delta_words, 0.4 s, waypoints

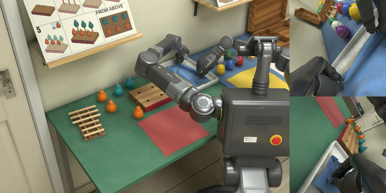R 320 1039 1493, -17 96 24, -82 0 -57, 0, tips 15 43 123, 22 52 126, 6 51 125, -13 47 122, -27 49 109. L 204 1041 1636, -19 95 27, -82 0 -58, 0, tips 14 -37 124, 21 -50 125, 2 -48 125, -13 -47 122, -28 -49 110. Base. Camera 1083, 0 62 78, 100 0 0

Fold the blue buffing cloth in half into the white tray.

R left 2 down 12 near 2 tipaway 0t505532482i497478489m499490495r500500500l500500500 L left 3 down 11 near 2 tipaway 0t506462479i497523489m503510495r500501500l500500500 B500499500
